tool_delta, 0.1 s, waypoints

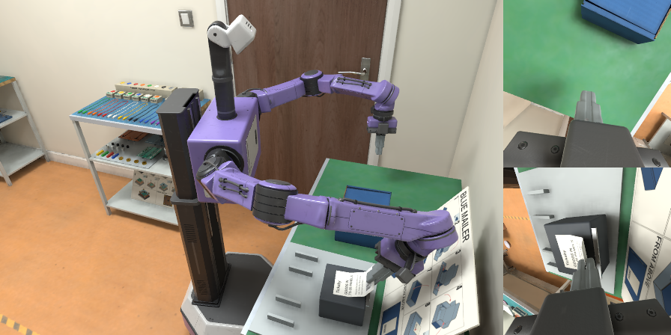R 246 736 600, -46 87 15, 84 49 -24, 0. L 417 715 1153, -3 98 -17, -99 0 16, 0. Base. Camera 1641, -4 55 84, 100 7 0

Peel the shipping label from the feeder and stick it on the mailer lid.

R536463446478494458499 L500500500501501500500 B500500500
